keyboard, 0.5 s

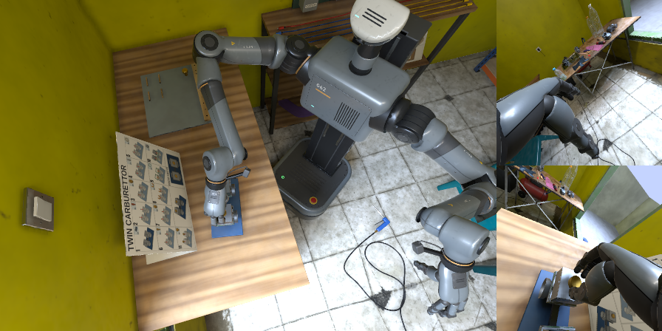R -119 915 213, 0 100 -1, -21 0 -98, 29, tips 16 24 124, 26 70 125, 6 69 124, -13 40 62. L 460 825 -19, -1 100 0, -16 0 99, 96, tips 17 13 122, 29 -106 123, 6 -107 125, -18 -107 121. Base. Camera 1064, -3 92 39, 100 3 0

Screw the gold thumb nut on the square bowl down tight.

R> a1 f1 w1 q42 j1 x1 index 0 -1 0 ring 0 0 2
